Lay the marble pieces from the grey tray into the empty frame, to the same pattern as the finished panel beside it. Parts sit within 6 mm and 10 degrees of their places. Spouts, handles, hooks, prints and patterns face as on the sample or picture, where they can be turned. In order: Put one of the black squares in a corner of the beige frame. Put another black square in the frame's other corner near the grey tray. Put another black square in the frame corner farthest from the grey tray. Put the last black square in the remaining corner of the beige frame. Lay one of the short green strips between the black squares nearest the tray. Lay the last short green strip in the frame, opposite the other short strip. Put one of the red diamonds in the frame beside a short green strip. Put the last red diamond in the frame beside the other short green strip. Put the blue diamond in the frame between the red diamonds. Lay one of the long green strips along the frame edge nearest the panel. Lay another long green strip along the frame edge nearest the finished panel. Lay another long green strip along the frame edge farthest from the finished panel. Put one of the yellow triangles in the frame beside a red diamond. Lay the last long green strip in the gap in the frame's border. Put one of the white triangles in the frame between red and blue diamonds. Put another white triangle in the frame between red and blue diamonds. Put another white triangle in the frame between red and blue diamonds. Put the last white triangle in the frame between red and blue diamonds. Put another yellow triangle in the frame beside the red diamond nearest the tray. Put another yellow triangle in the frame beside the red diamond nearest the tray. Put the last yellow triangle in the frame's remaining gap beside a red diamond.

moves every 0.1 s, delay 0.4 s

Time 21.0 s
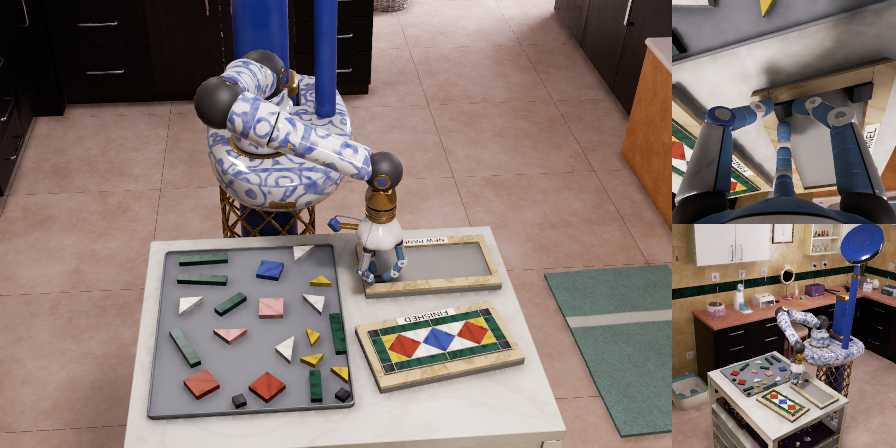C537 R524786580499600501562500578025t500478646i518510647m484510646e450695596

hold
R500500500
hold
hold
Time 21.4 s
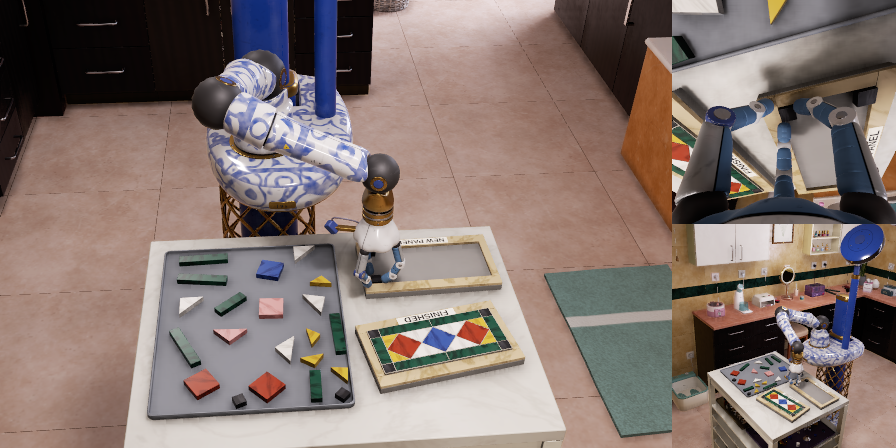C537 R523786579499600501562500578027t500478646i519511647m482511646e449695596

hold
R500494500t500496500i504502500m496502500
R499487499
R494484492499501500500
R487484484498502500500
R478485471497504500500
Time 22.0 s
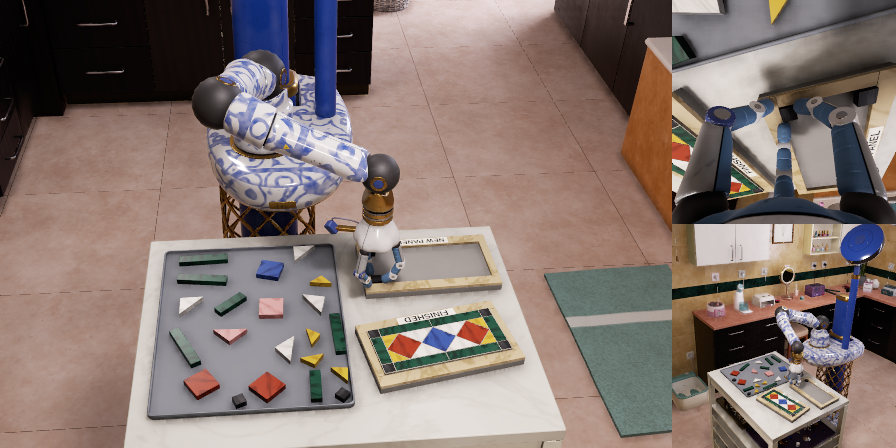C537 R523786579499600501562500578028t500478646i519511647m481511646e449695596

R470486461496506500500
R463489452495507500500
R459491448494507500500
R458494446493507500500
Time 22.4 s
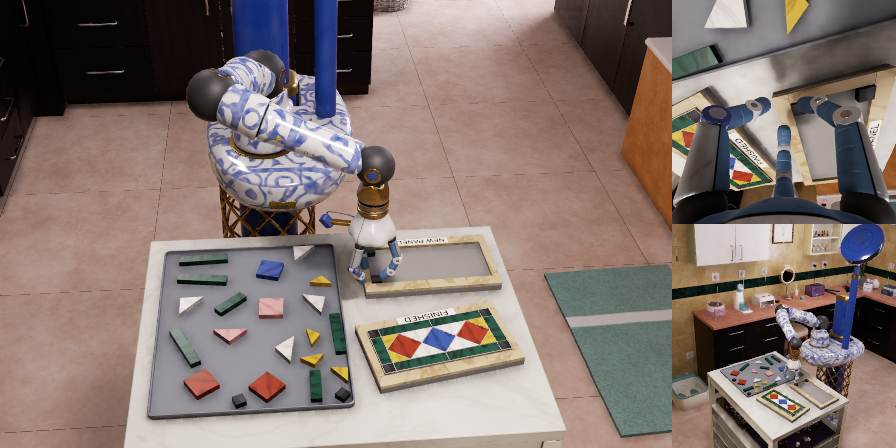C537 R519779574499600499564501577036t500474646i522513647m478513646e446692597

R458496446493507499500
R459498445493507499500
R458499445493508499500
R459502445493508499500
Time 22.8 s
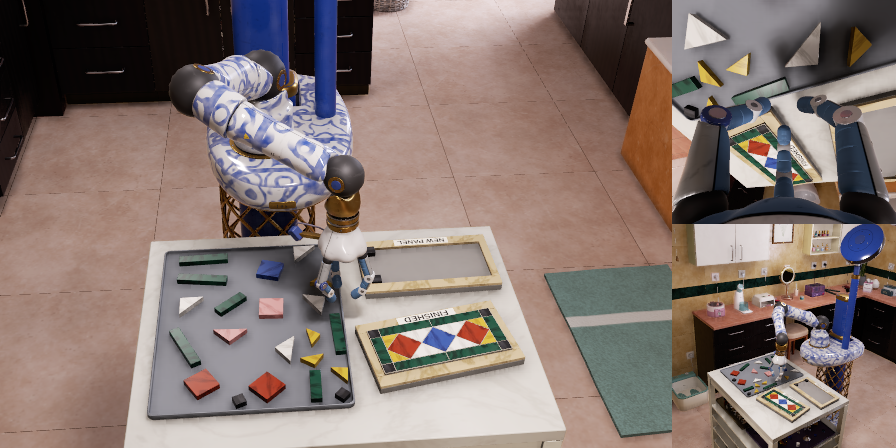C537 R503775553499600492571506570036t500474646i522513647m477513646e438691600

R458504445493507499500
R458507445493507499500
R459509446493507499500
R465511452493507499500
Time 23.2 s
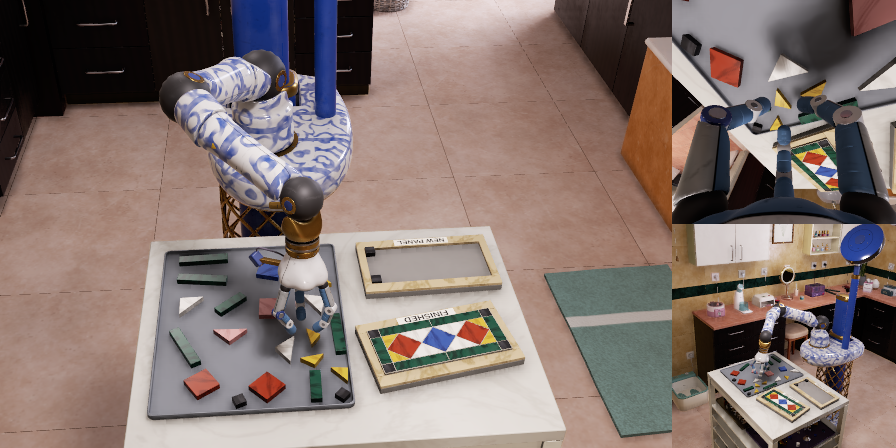C537 R486774530500599483578511561036t500474646i523513647m477513646e433695600

R471513460494506499500
R480513473495504499500
R489513483
R496508492
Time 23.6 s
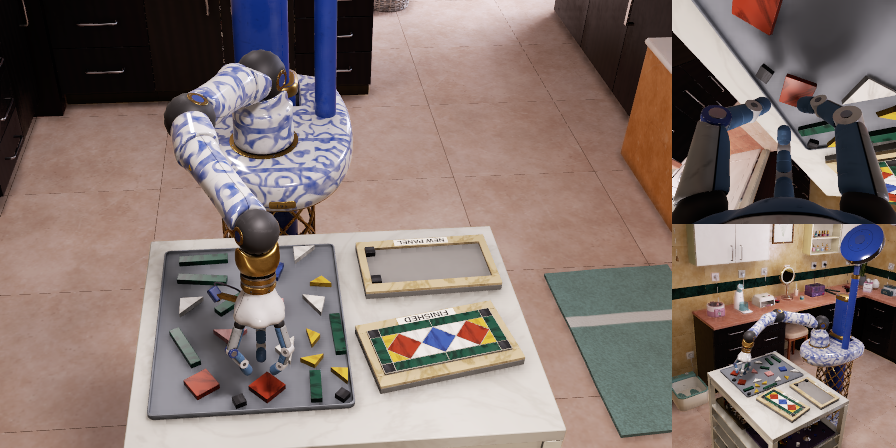C537 R470777509500597476584513553036t500474646i523513647m477513646e435704597

R499505497
hold
hold
hold
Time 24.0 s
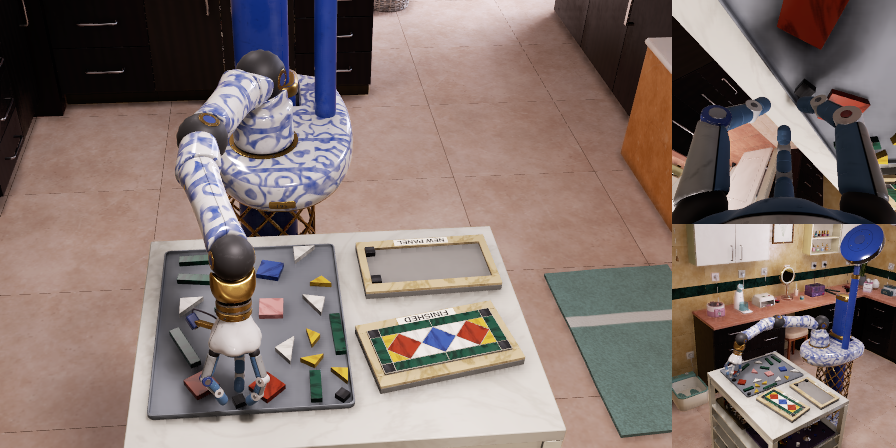C537 R460783497500596471587514548036t500474646i523513647m477513646e440713593

hold
hold
R501505500
R501509501500501500500
R500508501
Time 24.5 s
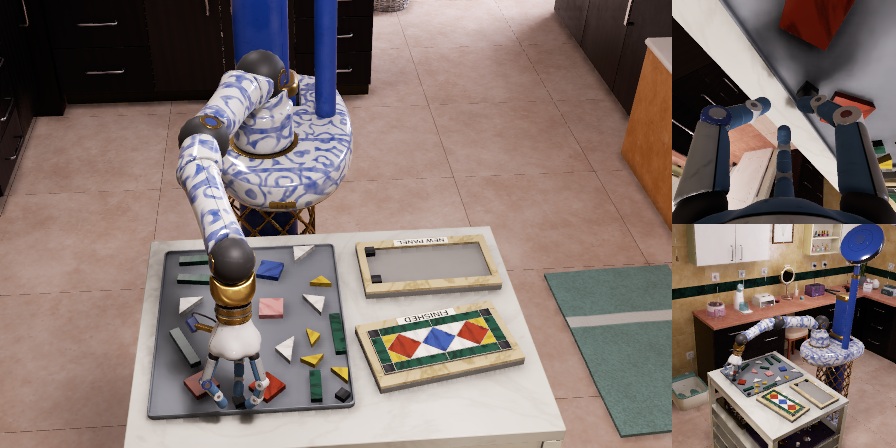C537 R460783496500596470587515547036t500474646i523513647m477513646e441714593

R500505501e500498501
R499502504e496493502
R498500508
R497500514
R496500520
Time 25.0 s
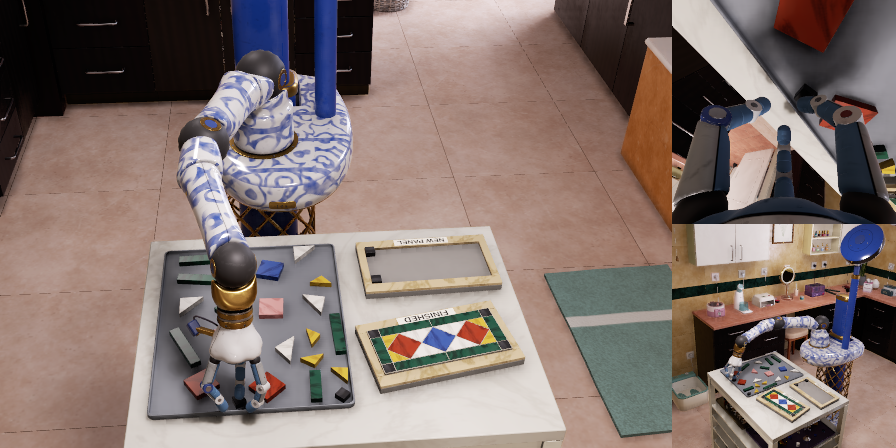C537 R460786496499596470587515547036t500474646i523513647m477513646e441715593

R496499523
R496500522i501501500
R497500517
R498500512
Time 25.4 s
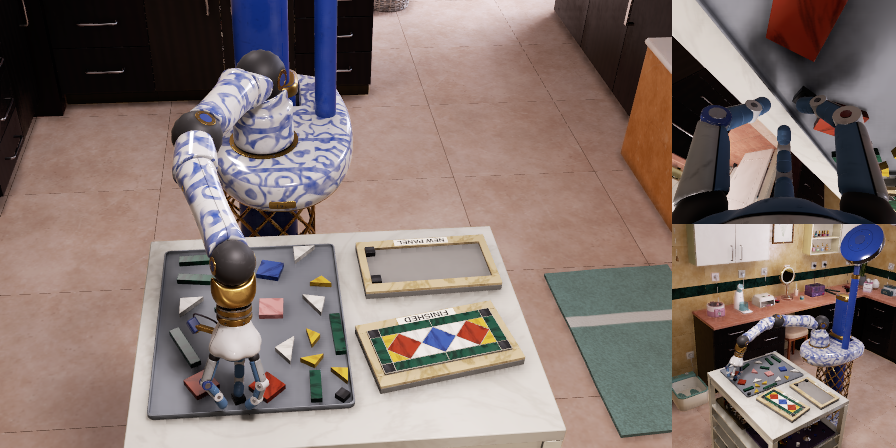C537 R460786500499595470587515547035t500474646i521512646m477513646e437712595

R499500506
hold
Ri501501501
R500500500
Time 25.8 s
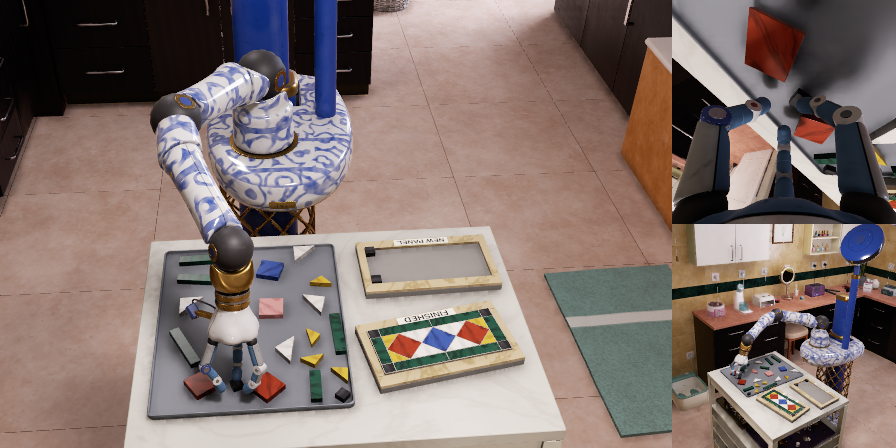C537 R458786508499595470587515546036t500474646i522512646m477513646e427706599

hold
R500499500i500500501m501500500
R500495500t500501500
R500492500500501500500
R500493502503507498500
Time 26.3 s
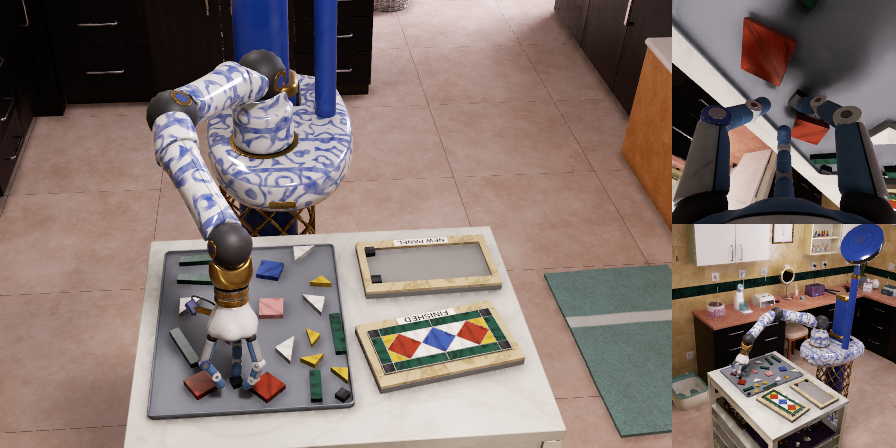C537 R458786510499596470587515547036t500474646i522513646m477513646e426705600

R500496504506515496500i500500499
R500499506511526494500
R500501508514535493500
R500503508515538494500
